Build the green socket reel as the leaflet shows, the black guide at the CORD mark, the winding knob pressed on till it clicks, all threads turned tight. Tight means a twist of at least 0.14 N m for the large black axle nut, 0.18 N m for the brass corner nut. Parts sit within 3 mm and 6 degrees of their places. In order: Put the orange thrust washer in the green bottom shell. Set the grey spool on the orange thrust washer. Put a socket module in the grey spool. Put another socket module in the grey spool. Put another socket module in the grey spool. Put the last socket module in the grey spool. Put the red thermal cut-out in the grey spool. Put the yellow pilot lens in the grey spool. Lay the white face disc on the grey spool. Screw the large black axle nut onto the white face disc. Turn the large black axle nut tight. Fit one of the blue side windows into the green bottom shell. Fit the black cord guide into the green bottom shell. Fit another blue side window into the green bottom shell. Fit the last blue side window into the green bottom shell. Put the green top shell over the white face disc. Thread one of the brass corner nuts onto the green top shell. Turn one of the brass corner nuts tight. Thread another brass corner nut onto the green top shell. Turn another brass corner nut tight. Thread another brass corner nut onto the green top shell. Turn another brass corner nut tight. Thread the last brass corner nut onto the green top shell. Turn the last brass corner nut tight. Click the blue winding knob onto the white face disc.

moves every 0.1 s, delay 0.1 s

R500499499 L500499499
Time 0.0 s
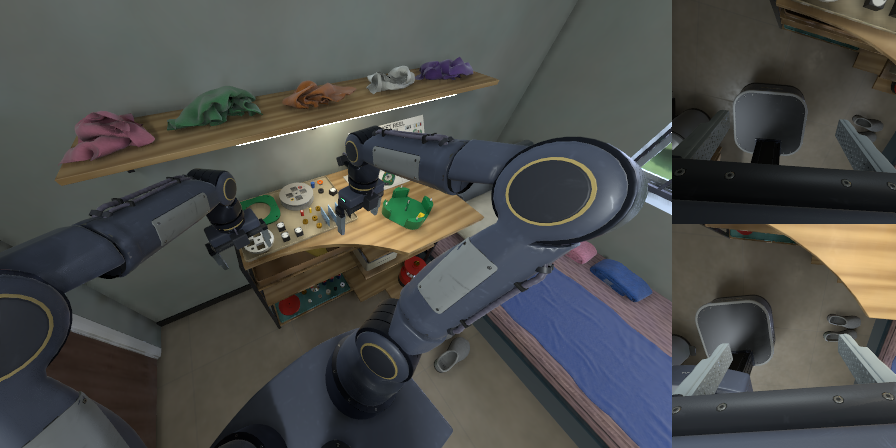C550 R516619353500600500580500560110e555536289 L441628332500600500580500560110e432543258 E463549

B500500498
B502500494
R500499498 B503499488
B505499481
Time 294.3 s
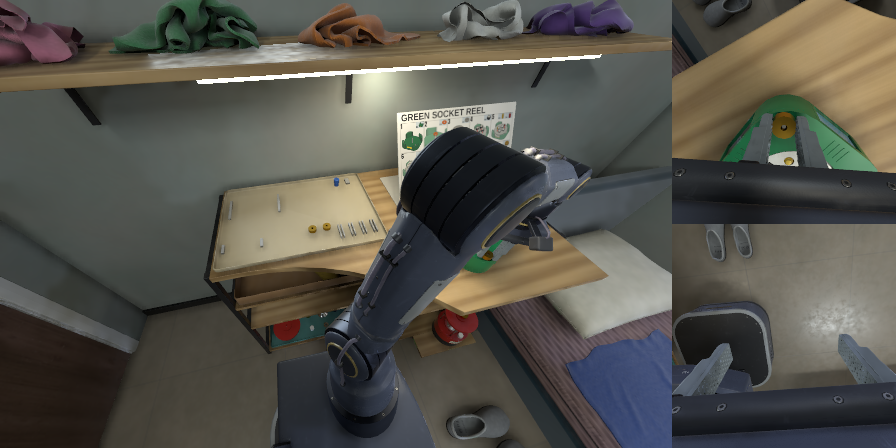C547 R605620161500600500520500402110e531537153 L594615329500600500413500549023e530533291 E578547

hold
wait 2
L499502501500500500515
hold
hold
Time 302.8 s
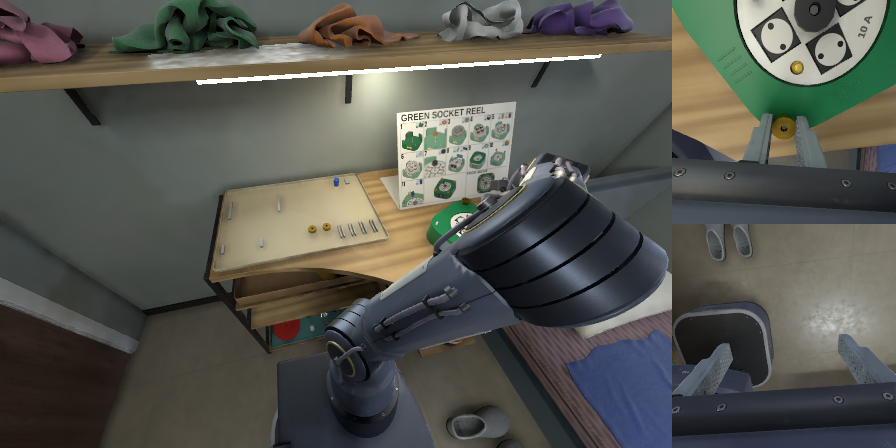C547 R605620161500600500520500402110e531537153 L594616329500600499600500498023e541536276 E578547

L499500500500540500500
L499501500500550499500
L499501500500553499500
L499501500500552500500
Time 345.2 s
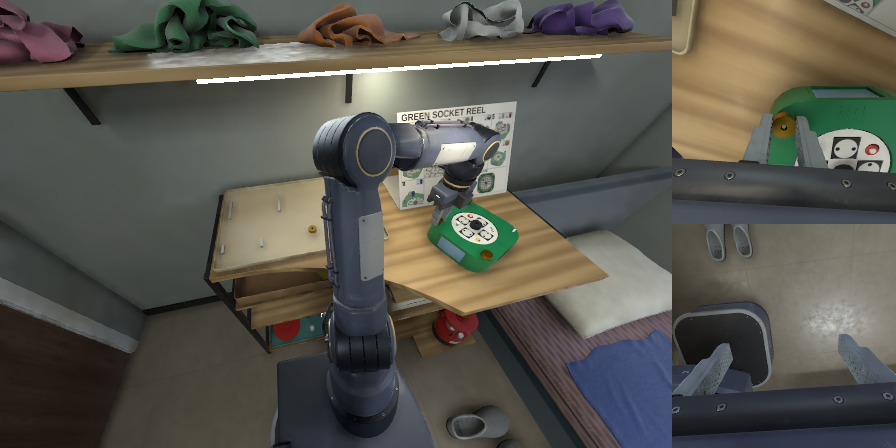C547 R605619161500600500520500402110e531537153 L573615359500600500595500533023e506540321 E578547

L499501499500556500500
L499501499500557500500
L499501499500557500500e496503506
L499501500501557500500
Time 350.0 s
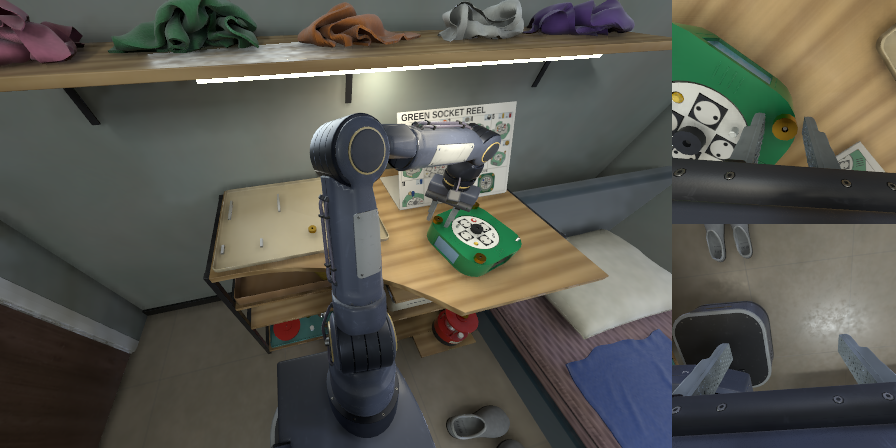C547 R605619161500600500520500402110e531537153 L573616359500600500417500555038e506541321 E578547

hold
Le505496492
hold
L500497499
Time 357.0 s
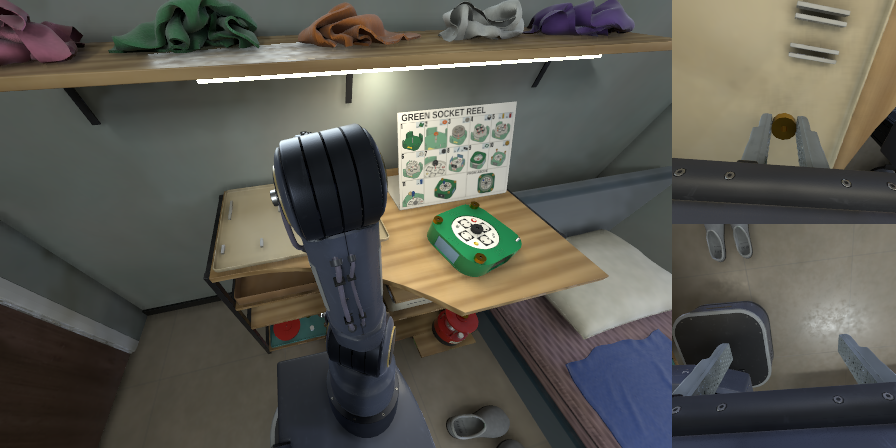C547 R605619161500600500520500402110e531537153 L490619362500600500534500406024e498532289 E578547

L555492492500482500500
L554493492500481499500
L554493492500482499500
L554492493500482499500
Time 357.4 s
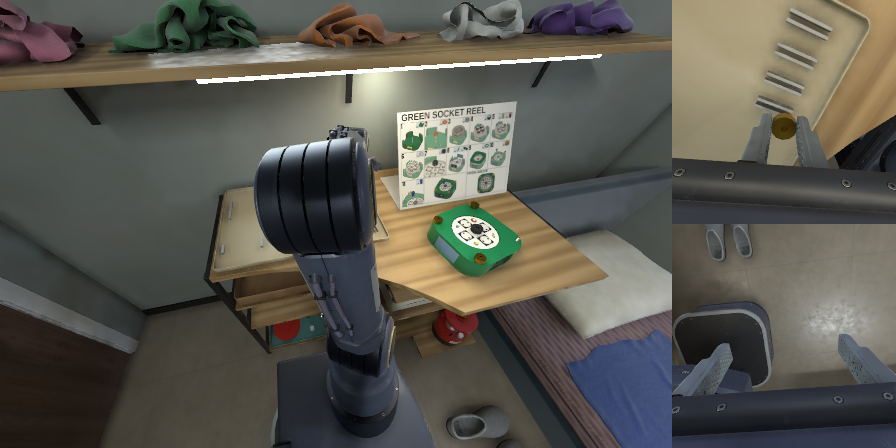C547 R605619161500600500520500402110e531537153 L510616359499600500554500416024e497532287 E578547

L555492493500482499500
L555492493500481499500
L555493492499482499500
L554493492499482499500
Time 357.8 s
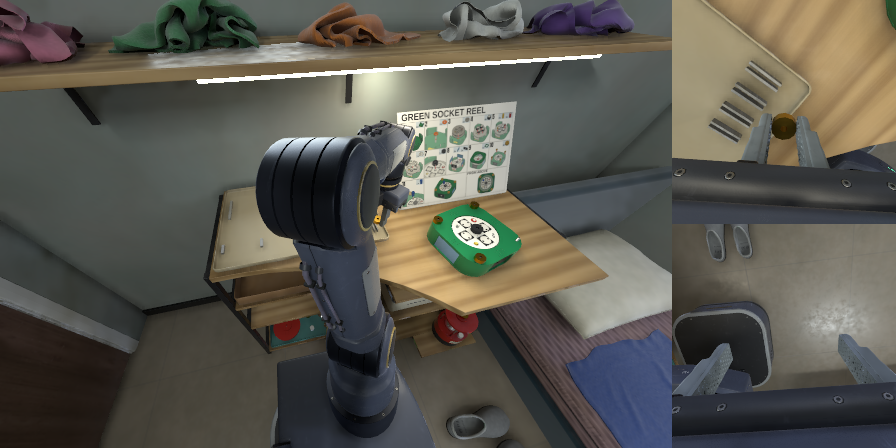C547 R605619161500600500520500402110e531537153 L535613356500600500576500435024e498533292 E578547

L555492492500482500500
L554492492500481500500
L555492493500481499500
L553492493500482499500
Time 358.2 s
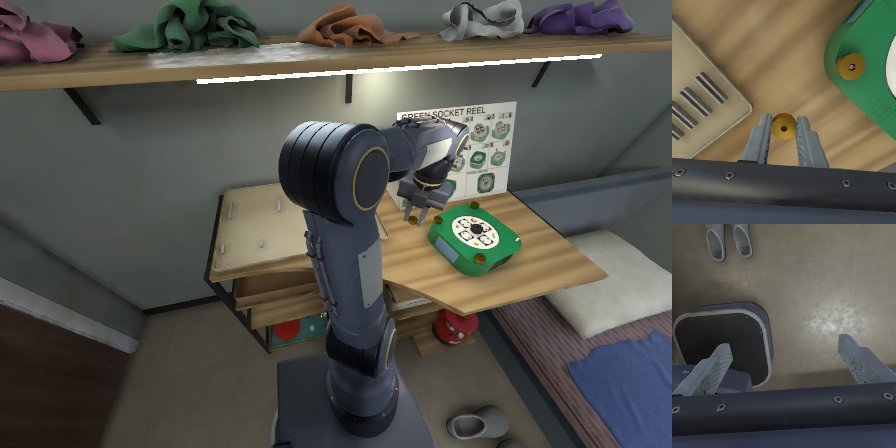C547 R605619161500600500520500402110e531537153 L558610353499600500590500456024e502534303 E578547

L554492493500482499500
L553493492500482499500
L554492492500482499500
L554492492500482500500
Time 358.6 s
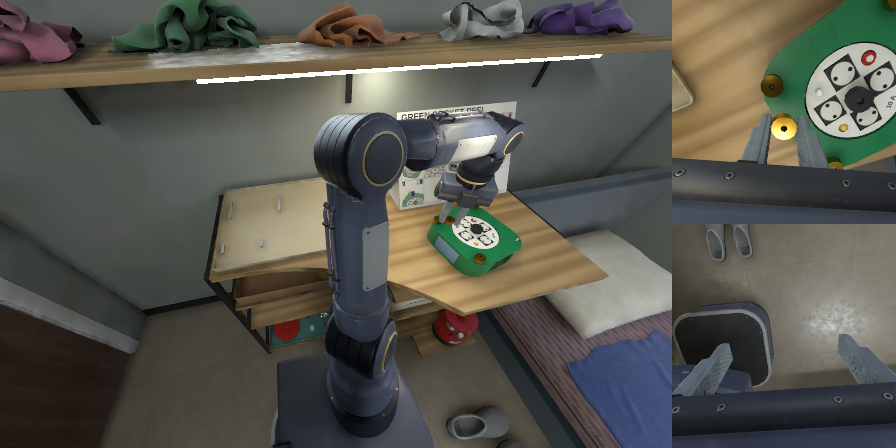C547 R605619161500600500520500402110e531537153 L580607350500600500598500481024e512539318 E578547

L554492492500481500500
L554492492500481499500
L554492492501482499500
L551493493501483500500
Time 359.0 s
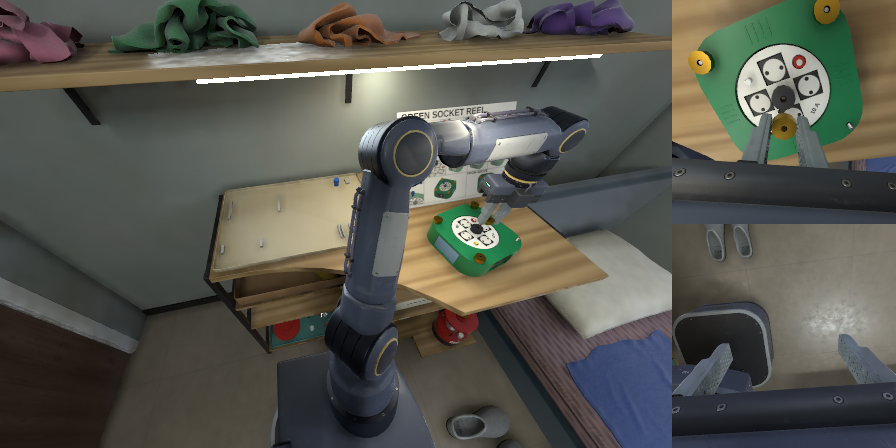C547 R605619161500600500520500402110e531537152 L603603346500600499600500507024e530546327 E578547

L546493494500484500500
L536497495500488499500
L519505497500494499500
L504509499
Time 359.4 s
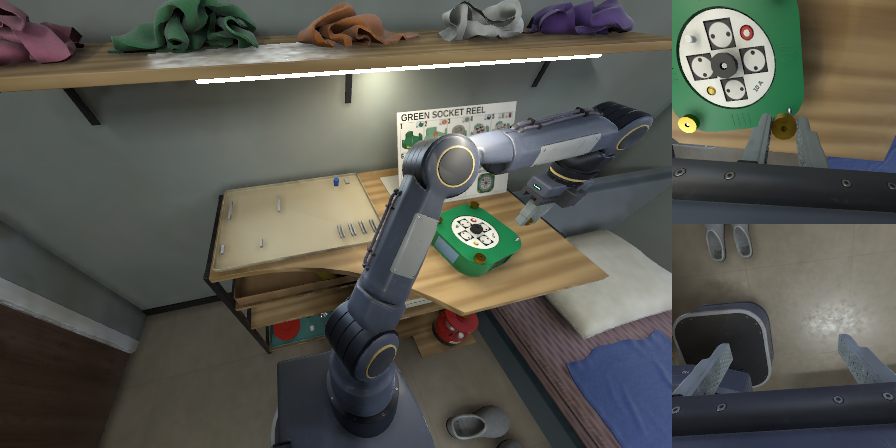C547 R605620161500600500520500402110e531537152 L620602344500600500596500527024e544552328 E578547

L498506500
hold
hold
hold
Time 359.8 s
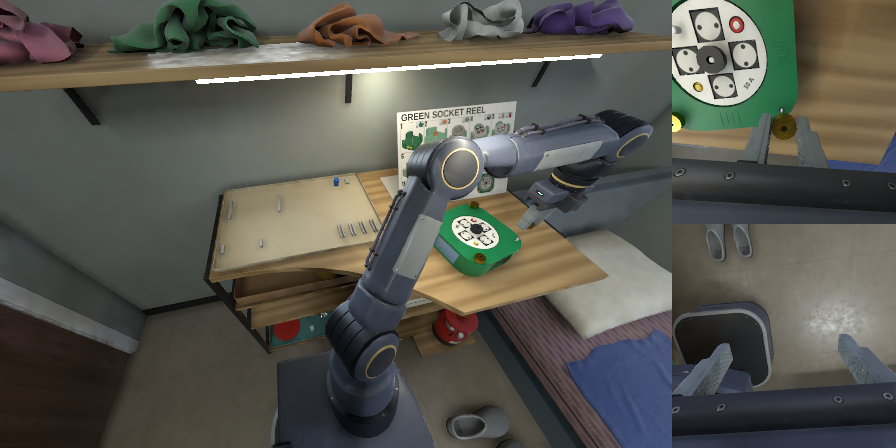C547 R605619161500600500520500402110e531537152 L621604344500600500596500527024e544552328 E578547

hold
hold
L498498499
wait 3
L500509497
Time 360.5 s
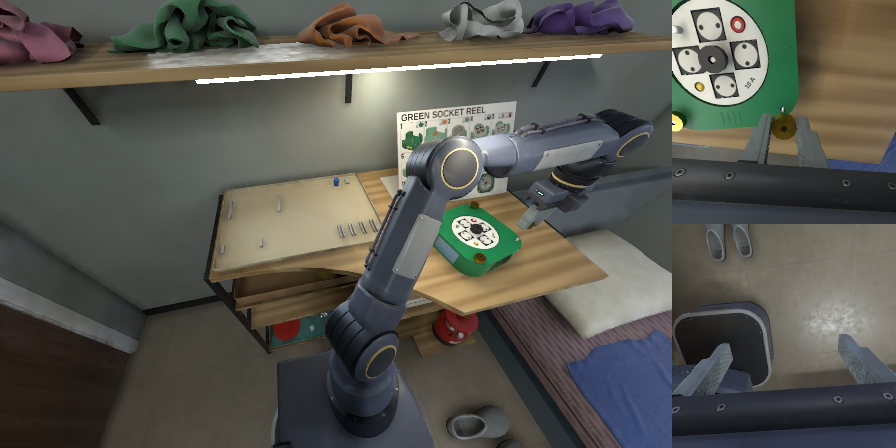C547 R605619161500600500520500402110e531537152 L620604344500600500596500527024e544552328 E578547

L500518495501499500500
L500520496
L499516498
L499512499
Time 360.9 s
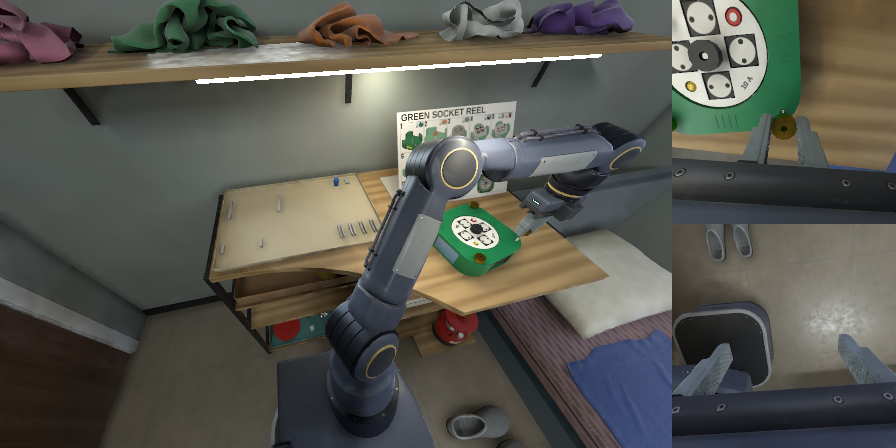C547 R605619161500600500520500402110e531537152 L621611342500600501596500528024e543552329 E578547

L499509500
L499507500
L499507500
L499504500
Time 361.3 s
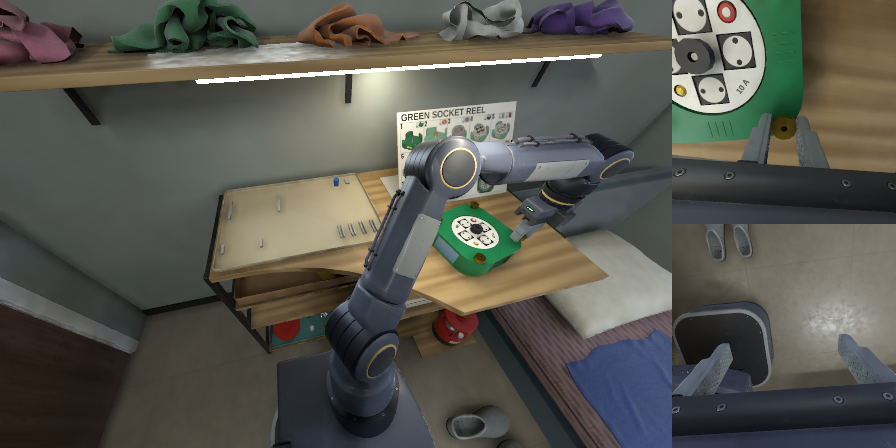C547 R605619161500600500520500402110e531537152 L620615342500600500596500528024e543552329 E578547

L499502500
hold
hold
L499502500500522500500
L499502500500544500500e499506508
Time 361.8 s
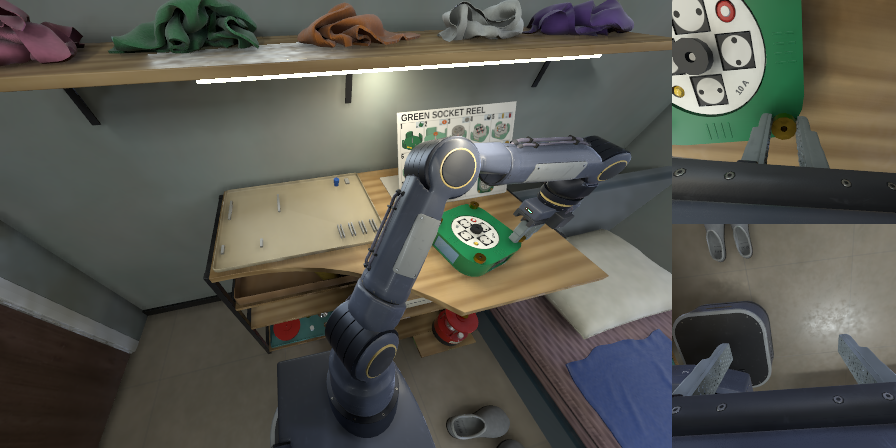C547 R605620161500600500520500402110e531537153 L621615342500600500597500525024e543552329 E578547

L499502500500554500500
L499502500500554500500
L499502500500554500500
L499502500500555500500
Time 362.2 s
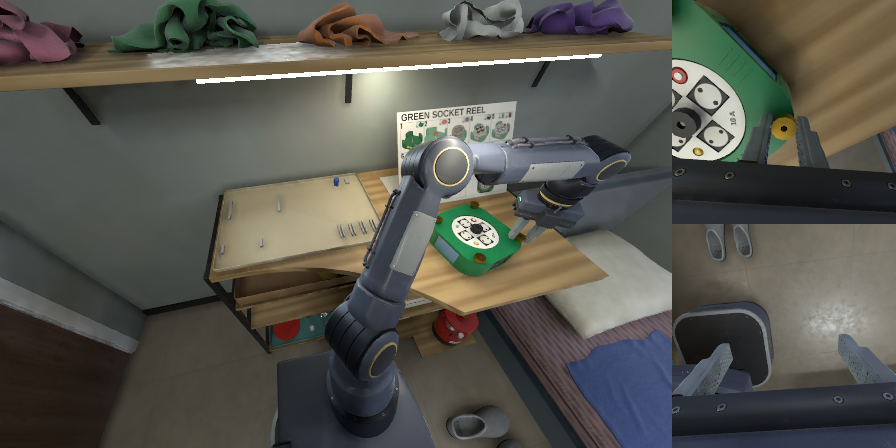C547 R605619161500600500520500402110e531537153 L621615342501600500588500453024e543554332 E578547

L499502500501556500500e500508510
L499502500501554500500
L499502500500555500500
L499502500500555501500
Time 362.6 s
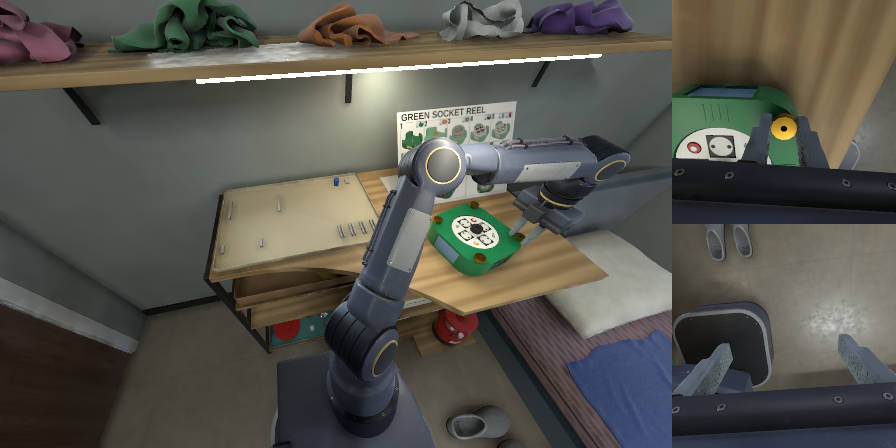C547 R605619161500600500520500402110e531537153 L621615342501600500520500402024e542557336 E578547

L499502500501556501500
L499502500501555500500e500508509
L499502500501554500500
L499502500500555500500
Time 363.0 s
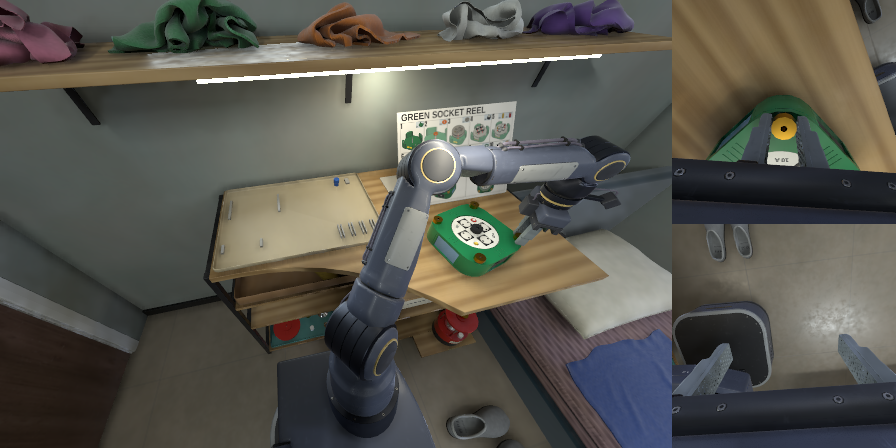C547 R605620161500600500520500402110e531537153 L621615342500600500445500416024e542560339 E578547

L499502500500555500500
L499502500501555500500e501509508
L499502501501555500500
L499502501500556500500
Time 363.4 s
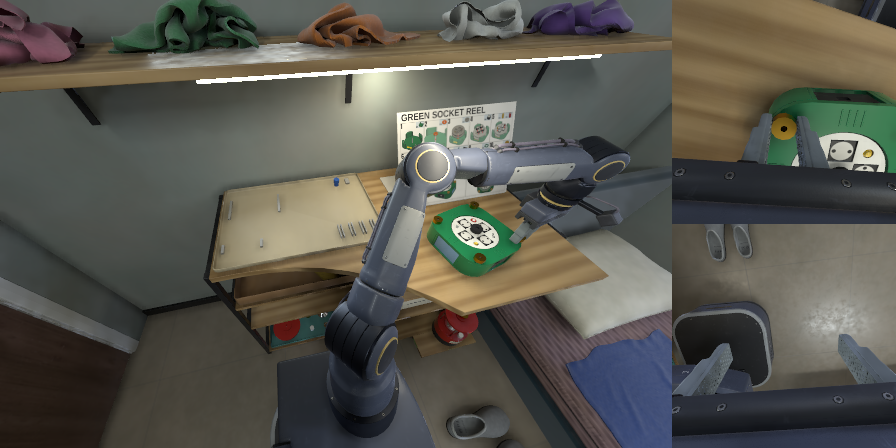C547 R605620161500600500520500402110e531537153 L621615342500600500402500479024e542563341 E578547

L499502501500555500500
L499502501501555500500e501511508
L499502501501555500500
L499502500500554500500
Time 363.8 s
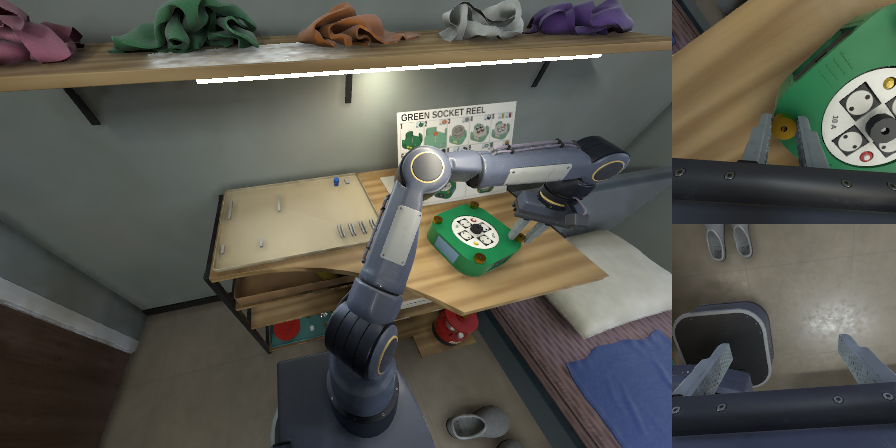C547 R605619161500600500520500402110e531537153 L621615342500600500411500546024e543566343 E578547

L499502500500554500500
L499502500500551500500e502510507
L499502500501534500500
L499502500500513500500
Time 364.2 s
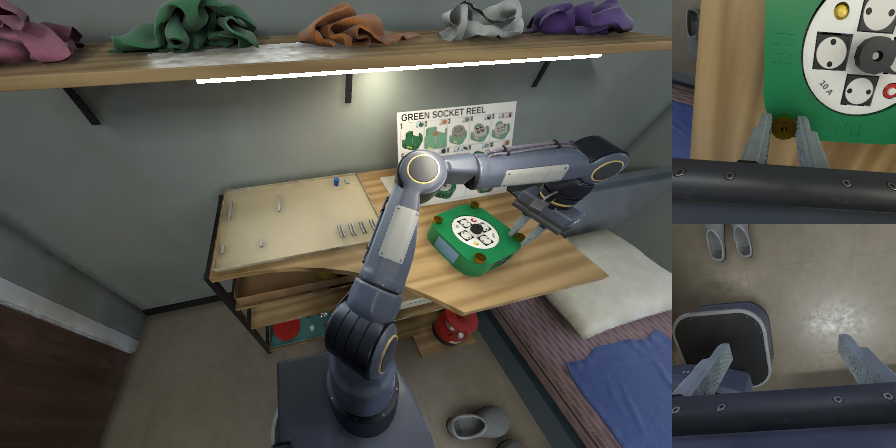C547 R605619161500600500520500402110e531537153 L621615342500600500466500594024e543570346 E578547

L499502500500503500500
hold
L499502500500501500514
hold
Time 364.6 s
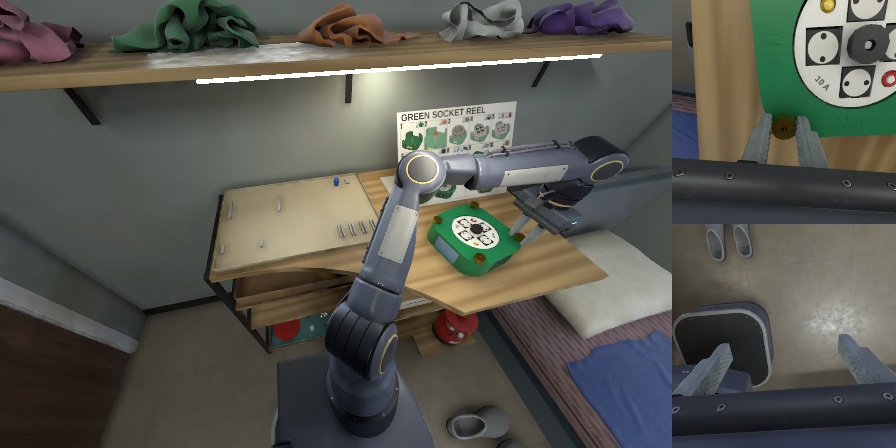C547 R605619161500600500520500402110e531537153 L621615342501600500469500595024e543570346 E578547

hold
hold
L499499500500496500500
L499499500500477500500
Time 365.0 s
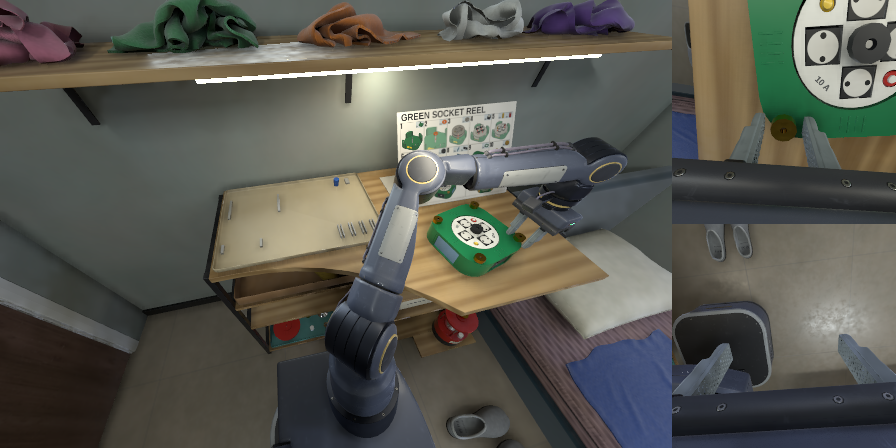C547 R605619161500600500520500402110e531537152 L620616342500600500468500595038e543570346 E578547

L499498500500457500500
L499497499500447500500e500493495
L500497499500445500500
L500499500500444500500
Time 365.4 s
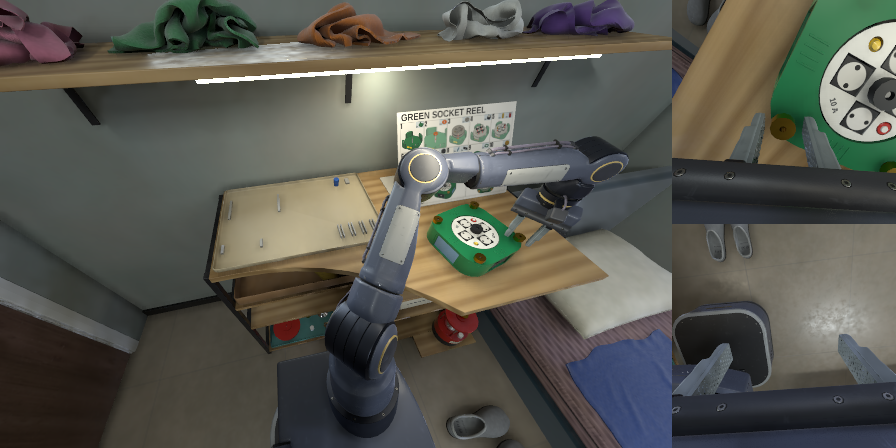C547 R605619161500600500520500402110e531537152 L620616342500600500415500553038e543567344 E578547

L499498500500443500500
L499498499500444499500e499492494
L499498499500444499500
L499498500500444500500
